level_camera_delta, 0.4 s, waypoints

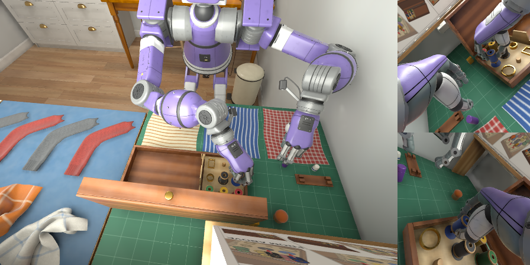R 124 549 230, 6 98 -20, 62 -19 -76, 21, tips 15 27 124, 24 62 125, 6 63 125, -10 43 56. L 259 493 287, -1 100 -3, 34 3 94, 37, tips 15 -21 125, 24 -73 126, 7 -73 125, -10 -40 66. Base. Camera 1379, 0 81 59, 100 0 0

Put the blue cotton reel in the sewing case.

R501507500500500500485t502510497i499494498m500497498r500500500 L500500500500500500499t500500500i500500500m500500500r500500500 B500500500
